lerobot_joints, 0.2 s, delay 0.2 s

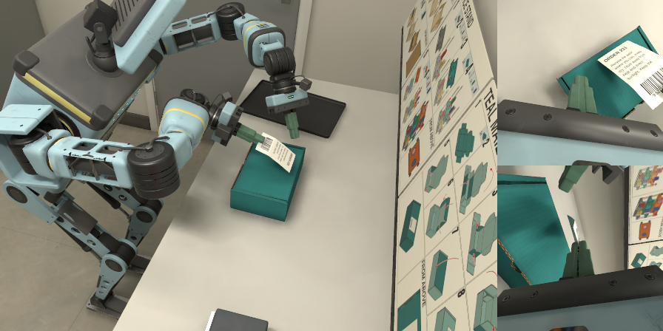R joints 136 12 -98 117 28 -101 15, 565 4 162, 95 -3 -30, 30 -1 95, 0. L joints 140 34 -98 89 99 -57 8, 647 96 134, 39 -43 -82, -73 -68 1, 0. Torso joints 297. Base. Camera 740 -870 893, -16 71 -68, 96 26 4
{"right_j1.pos": 135.6, "right_j2.pos": 12.1, "right_j3.pos": -97.9, "right_j4.pos": 116.8, "right_j5.pos": 28.0, "right_j6.pos": -100.9, "right_j7.pos": 14.5, "right_grip.pos": 0, "left_j1.pos": 140.2, "left_j2.pos": 34.4, "left_j3.pos": -97.9, "left_j4.pos": 89.1, "left_j5.pos": 99.0, "left_j6.pos": -56.6, "left_j7.pos": 8.4, "left_grip.pos": 0, "t1.pos": 296.9, "forward.pos": 0.0, "left.pos": 0.0, "turn_left.pos": 0.0}

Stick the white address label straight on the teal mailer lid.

{"right_j1.pos": 130.7, "right_j2.pos": 10.7, "right_j3.pos": -102.2, "right_j4.pos": 117.2, "right_j5.pos": 22.3, "right_j6.pos": -102.1, "right_j7.pos": 18.1, "right_grip.pos": 0, "left_j1.pos": 139.8, "left_j2.pos": 31.2, "left_j3.pos": -97.8, "left_j4.pos": 88.6, "left_j5.pos": 97.3, "left_j6.pos": -56.1, "left_j7.pos": 11.6, "left_grip.pos": 0, "t1.pos": 296.9, "forward.pos": -0.1, "left.pos": 0.0, "turn_left.pos": 0.0}
